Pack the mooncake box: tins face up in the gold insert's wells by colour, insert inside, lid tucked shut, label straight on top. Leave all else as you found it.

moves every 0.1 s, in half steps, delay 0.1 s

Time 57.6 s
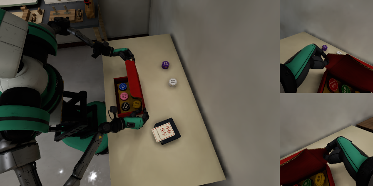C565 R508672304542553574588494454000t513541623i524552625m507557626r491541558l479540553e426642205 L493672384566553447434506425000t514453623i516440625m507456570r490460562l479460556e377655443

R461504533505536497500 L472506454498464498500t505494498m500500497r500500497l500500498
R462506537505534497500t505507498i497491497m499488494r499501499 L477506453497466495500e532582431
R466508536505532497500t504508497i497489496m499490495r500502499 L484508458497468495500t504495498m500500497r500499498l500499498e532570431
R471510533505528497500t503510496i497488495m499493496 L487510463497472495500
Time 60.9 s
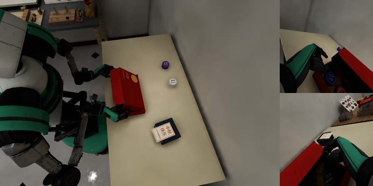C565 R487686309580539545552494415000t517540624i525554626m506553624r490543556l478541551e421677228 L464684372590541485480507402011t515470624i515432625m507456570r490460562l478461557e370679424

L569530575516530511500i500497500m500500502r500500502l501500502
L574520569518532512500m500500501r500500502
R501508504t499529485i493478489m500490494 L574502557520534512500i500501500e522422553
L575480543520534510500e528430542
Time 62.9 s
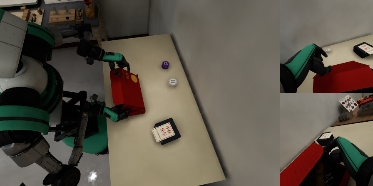C565 R487687309580540545552494415000t516540624i525554626m507553624r490543556l478541551e421677228 L481651349535590472408526471022t515479624i515427625m506457574r490459566l479461559e418651429

L467518459512512512500
L487508483
hold
L502500502500500500500
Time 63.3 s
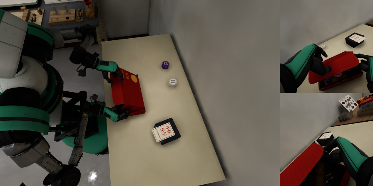C565 R487687309580540545552494415000t516540624i525554626m506553624r490543556l478541551e421677228 L474655339525595479404521482022t515479624i515427625m506457574r490459566l479461559e425650423

hold
L500512502
L498536502
L495550503
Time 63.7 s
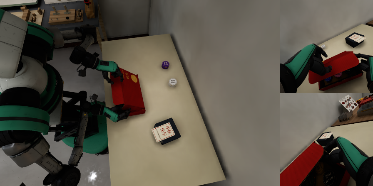C565 R487687309580540545552494415000t516540624i525554626m506553624r490543556l478541551e421677228 L474655340525595479404521482022t515479624i515427625m506457574r490459566l479461559e425651423

L499548504500500498500
L504538503501500494500
L508532502502500490500
Rt498516494i496488495m500496498 L510528502502500490500
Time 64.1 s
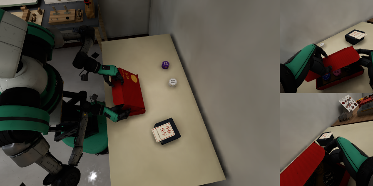C565 R487687309580540545552494415000t516540624i525554626m506553624r490543556l478541551e421677228 L473664340526594479404523482022t515479624i515427625m506457574r490459566l479461559e420654425

Rt501500500i500499500m500499500 L512526502502500488500t500496500i500503500
Rt500499500i500501500m500501500 L514522503501498486500t500492499i501507499m500500498r500500498l500500498
Rt500499500i501502500m500502500 L514518503503498486500m500500497r500500497
R495502503496490497500t500499500i500502500m500503500 L511514504502500490500m500500497l500500497
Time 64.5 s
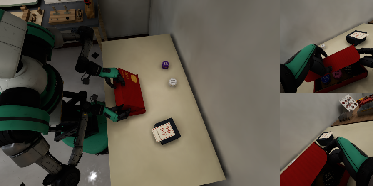C565 R487687309580540545552494415001t517538624i525555626m506553625r490543556l478541551e421677228 L476669340534592480407531482023t515480624i515427625m506457574r490459565l479461559e418656426

R484500497492478490500t500498500i500502500m500503500 L509510504500500500500m500500497r500500497
R471502490487470481500t499492500i500509499m500509500r500499504l501499503 L504510503t500492499m500500497r500499498l501499498e499496504
R458502484484468477500i499509498 L496514499501500496500r500499498e497500504
R456502475482470476500i498507499r500498507l501498506 L490522498505500487500m500500498l500499499
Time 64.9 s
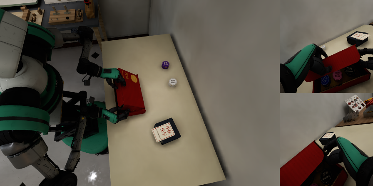C565 R484687309576537553561486422009t516535624i525561626m506558625r490543556l478541551e420672221 L477670341537591480407533482021t516479624i516430624m506457570r490459562l479461556e417657427

R460500466480472476500i499501500m500502501l500499503 L484530497504500478500t500493499r500500498l500500499
R486498457476478479500t500498500m500502501r499500503 L482536499505500473500m500499498l500500498
R522498451471484484500r500500502l500500502 L478542498506500469500m500499498r500499498
R551496449466490487500r500500502 L480544496508500467500t500495499i500502500l500499499
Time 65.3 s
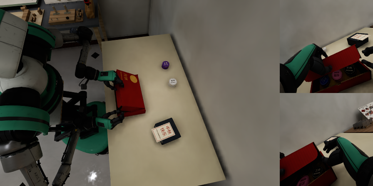C565 R476687303571534562571465439020t515530624i524566625m507564625r490541563l478539556e416659209 L474674340549586483413546483020t516478624i516430624m506456567r490459560l479460554e413660428

R561498449463494489500 L482546497507498467500t499496499
R561496449462496486500r500500502l501500502 L486544497506500471500i500501500e480520496
R559496450464494487500r500499501 L488540498505500473500t499497500m500501501r500501501l501501501e484514497
R558496452464494487500 L490536498505500476500e487514495
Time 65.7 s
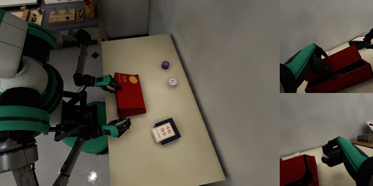C565 R487687293571542557570445454022t515529624i524565625m507565626r490541565l478539558e416647203 L470682339566574487425565485021t515478624i516429625m506456566r490458559l478459553e408665428

R556496454463494489500 L492534498504500480500i500503500e489514494
R555498458464496487500 L494532499503500484500
R554496462464496485500 L498526500503500486500t500498500i500502500m500500501
R551500467465496483500 L498522500501500494500t500499500i500501500
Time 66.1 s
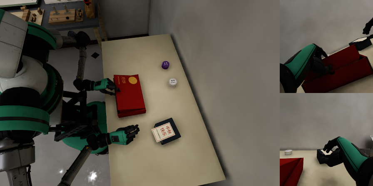C565 R498686283573549548566429473022t515529624i524565625m507565626r490540566l479539559e416639201 L469688339576564488435575488021t515478624i515428625m506457567r490459560l479460554e405667427

R546502474467496483500 L496516499499500506500t500499500i500500499m500500499
R543504480467494483500 L494512499497500516500t500501500i500499500m500500499
R543508480466492485500 L494512499496500522500t500502500i500499500
R541512475464490487500 L492512498495498526500t500503500i500499500
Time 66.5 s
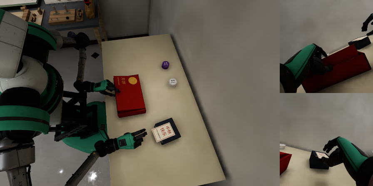C565 R508686277577551538557418494022t515529624i524565625m507565626r490540566l479539559e417638201 L467691339575565488434574487022t515478624i515426625m506456567r490459560l479460554e404669426

R540514473463490489500 L490512498494498531500t500504500
R531512477471492490500 L488512498493500533500t500509500i500493500m500500503r500500502l500500502e506492503
L488514500493500533500i500494500m500500505r500500503
R503502496 L488516500495500526500t500506500i501495500m500500506r499500503
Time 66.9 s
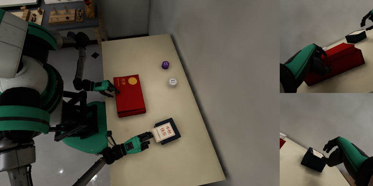C565 R516689272579553531550415518022t515529624i524565625m507565626r490540566l479539559e418638201 L465694338561578485421559484030t515483625i515420625m506457567r490459560l479460555e404668427

L490520498497500518500l500500502
L494522499498500510500m500500503r500500502
L496520499499500506500r500500502l500500502
L498516500499500504500i499504501r500500502
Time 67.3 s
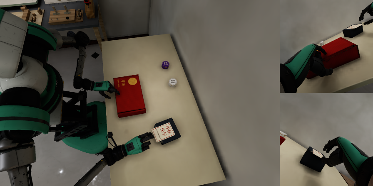C565 R516689271579553531549415519022t515529624i524565625m507565626r490540566l479539559e418638201 L463698338550585483414547483039t515488625i516412625m506457573r490459563l478460557e404668427

L498512500i499506501l500500501
L500508500r500501501
Li500507500r500501501l501501501
L500504500i500508500
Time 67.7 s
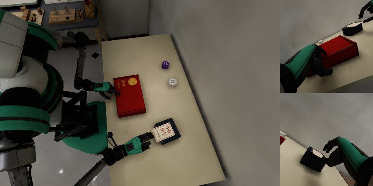C565 R516689271579553531549415519022t515529624i524565625m507565626r490540566l479539559e418638201 L462700338549586483413546483039t515489625i515412626m506457574r490459565l478460559e403668427

Li500509500
Li500509500
Li500510500
Li500511499
Li500512499
Li500512499
Li500512500
R507504503 L498498500t500497500i500509500
R519514506 L498484500i500512500
R529524508 L498464500t500491500i500513500
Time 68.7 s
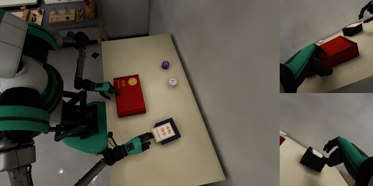C565 R517690271579553531549415519022t515529624i524565625m507565626r490540566l479539559e418639201 L462700338549585483413546483037t515488625i515415625m506457574r490460566l479461559e404668427

R533526508500502500500 L494442499t500490500i500512500e516488501
R533522510t500505500i500495500m500494500 L509438508502502500500t500490500i500511500
R534514513 L544450525502506498500t500490500i501511500
R528506512i500495500m500494500e520514514 L575464543502512498500t500490500i500505500
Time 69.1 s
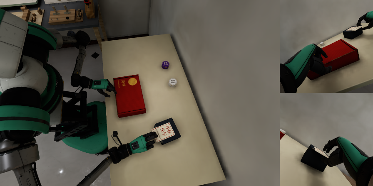C565 R523695273579553530549415518020t515529624i524564625m507564626r490540566l479539559e422646205 L462690338548586483413546483019t515478625i515431625m506457574r490460566l479461559e406666428

R519500508t500504500i500494500m500494500 L585470553500514498500t500496500i500504500
R509500504t500504500i500495500m500494500 L579474564498518498500t500495500
Rt500504500i500494500m500494500 L565480576497522495500t500497499i501505499e450424559
Rt499504500i500494500m500494500 L552484590495526495500t500498500i500501500e431418562
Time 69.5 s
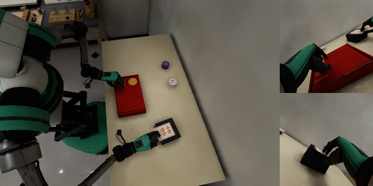C565 R527696275579553530550415518006t516535624i524557626m507556626r490540566l479539559e424648207 L478684348547586479412547492008t515470625i515438625m506457574r490460566l479461559e403654437

Rt500501500i500497500m500498499 L540488599493530493500t500499500e416422553
Rt500505498i499498498m499496497 L536486599493532493500
Rt501511496i498496498m499494496r500500497l500500497 L535484590493530493500
R500498500t501514495i498495497m499493496 L528484567495522493500
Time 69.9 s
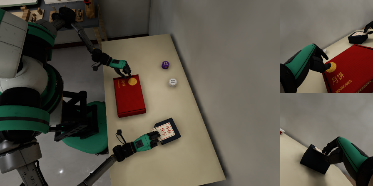C565 R528695275580553530549415518001t515537624i524554626m507554626r490540566l479539559e425648207 L487681366546583468414551508005t515468625i515439625m506457574r490460566l479461559e389639448

R500492500t502511496i498494498m499492496r500500497 L514490533
R500478500m499491496r500500497l501501498
R498464498i499493498r500500497l501501498
R498444498r500500497l501501498
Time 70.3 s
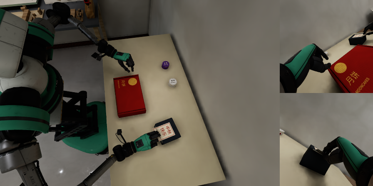C565 R528694275579553530550415518000t515541623i523553625m506552625r490540562l479540556e424647206 L490679374545581462417553516005t515468625i515439625m506457574r490460566l479461559e384635449

R498426500t501509497m500494497r500500497l500500498
R500412500
R500406500r500501498l500500498
R487414514500502498500
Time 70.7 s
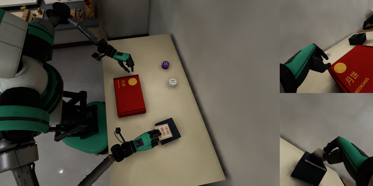C565 R527680275580553530550415518000t515541623i524552625m506551625r490540559l479540553e422640203 L490679374545581462417553516005t515468625i515439625m506457574r490460566l479461559e384635449

R466430538501508496500
R449444561503512493500r499501499l500501499 L500500500
R443452574503512493500
R441464582503510494500
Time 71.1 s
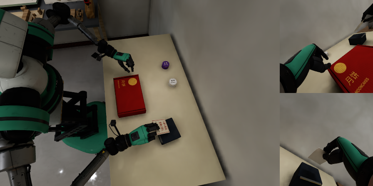C565 R522665281582550527548414515000t515541623i524552625m506551625r490541557l479541552e421635202 L490679374545581462417553516005t515468625i515439625m506457574r490460566l479461559e384635449

R444476587501506494500r500501499l500501499
R446492591501504496500e537560538
R449508594e542568547
R451518594e538572554
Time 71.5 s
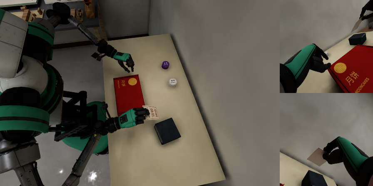C565 R511660298585547523546412512000t515541623i524552625m506551625r490542556l478542551e426645206 L490679374545581462417553516005t515468625i515439625m506457574r490460566l479461559e384635449

R449526592498500502500e533576561
R446522589497500504500e527574569
R440520588499502504500e524574576
R436514585499504504500e518572583
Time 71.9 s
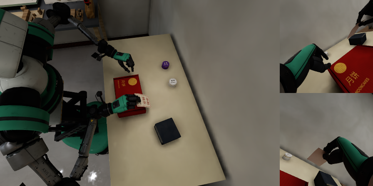C565 R500664317585548521547412512000t515541623i524552625m506551625r490542556l478542551e433660219 L490679374545581462417553516005t515468625i515439625m506457574r490460566l479461559e385635449

R435512585499504506500e513568590
R437510581499504506500e508562593
R438508576499504506500e502554592
R453504554497504504500e498536571
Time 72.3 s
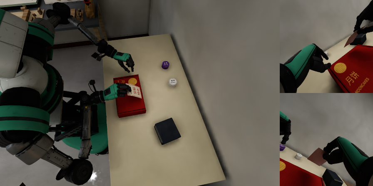C565 R488667334584551519550414511000t516541623i524552625m506551625r490542556l478542551e436674237 L490679374545581462417553516005t515468625i515439625m506457574r490460566l479461559e385635449

R477502526
R495500505
hold
hold
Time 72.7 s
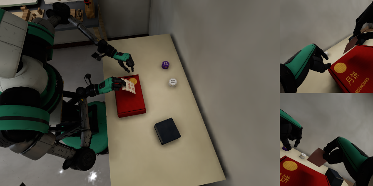C565 R481668341583553516552415511000t516541623i524552625m506551625r490542556l478542551e436678246 L490679374545581462417553516005t515468625i515439625m506457574r490460566l479461559e384635449

hold
hold
R506518501498498500500 L503502484502504502500
R510538500496496499500 L508504471502508502500
